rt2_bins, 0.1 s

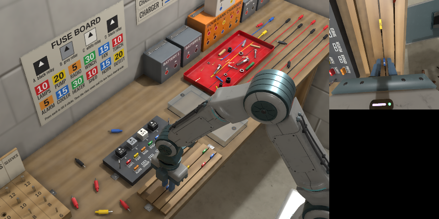R 503 70 31, 1 0 -100, -99 14 -1, 18. Base. Camera 124 705 1150, 37 -59 -72, -84 -54 1

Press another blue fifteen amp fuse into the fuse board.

0 128 128 128 128 128 128 213 128 128 128
